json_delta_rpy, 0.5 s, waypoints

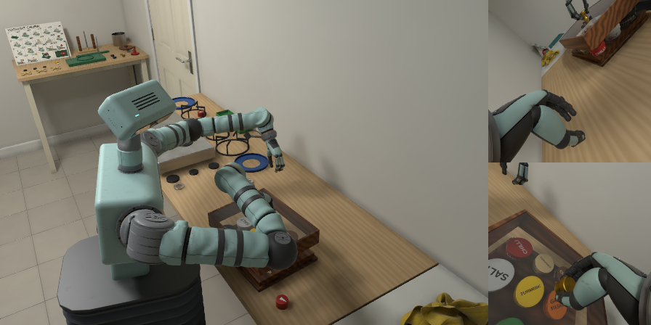R 400 1 141, -1 -2 -100, 100 5 -1, 15, tips 13 23 104, 21 50 105, 6 51 105. L 559 359 88, 0 0 -100, -34 94 0, 27, tips 13 -19 105, 20 -59 105, 5 -59 105. Base. Camera 117 -1016 969, 19 84 -51, 97 -25 -4

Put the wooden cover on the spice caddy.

{"right": {"position": {"x": -2.4, "y": -4.0, "z": -8.1}, "rotation": {"roll": 0.7, "pitch": -0.5, "yaw": -0.7}, "grip": 0.00, "thumb": {"thumb_x": 1.3, "thumb_y": 8.6, "thumb_z": -2.0}, "index": {"index_x": -1.4, "index_y": -5.7, "index_z": -1.7}, "middle": {"middle_x": -0.1, "middle_y": -1.7, "middle_z": -0.8}}, "left": {"position": {"x": -0.1, "y": 0.1, "z": 0.1}, "grip": 0.34, "thumb": {"thumb_x": 0.1, "thumb_y": 0.2, "thumb_z": 0.0}, "index": {"index_x": 0.0, "index_y": -0.1, "index_z": 0.0}, "middle": {"middle_x": 0.0, "middle_y": -0.1, "middle_z": 0.0}}, "base": {"forward": 0.0, "left": 0.1, "turn_left": 0.0}}
